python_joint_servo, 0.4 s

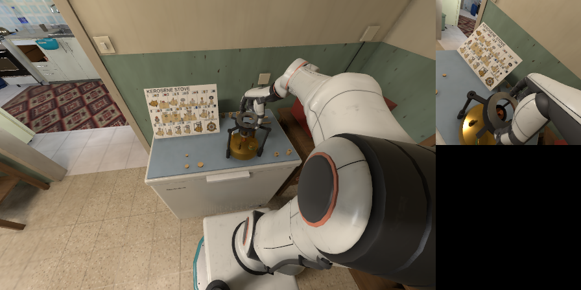R joints 24 -10 117 20 57 -76, 535 -83 254, 3 2 -100, 94 33 4, 65, tips 21 12 177, 21 133 178, 9 64 89, -14 61 79, -31 59 72. Torso joints 495. Base. Head -8 50. Camera 17 145 708, 64 -9 -77, -14 -99 0
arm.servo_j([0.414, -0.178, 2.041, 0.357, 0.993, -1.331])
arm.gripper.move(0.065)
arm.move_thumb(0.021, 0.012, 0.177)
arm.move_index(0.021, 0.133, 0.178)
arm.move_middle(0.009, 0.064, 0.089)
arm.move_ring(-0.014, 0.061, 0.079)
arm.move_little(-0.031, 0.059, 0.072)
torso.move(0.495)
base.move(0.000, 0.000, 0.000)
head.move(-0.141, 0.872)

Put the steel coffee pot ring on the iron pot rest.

arm.servo_j([0.414, -0.176, 2.057, 0.372, 0.974, -1.340])
arm.gripper.move(0.050)
arm.move_thumb(0.022, 0.026, 0.176)
arm.move_index(0.022, 0.119, 0.180)
arm.move_middle(0.009, 0.063, 0.089)
arm.move_ring(-0.014, 0.062, 0.079)
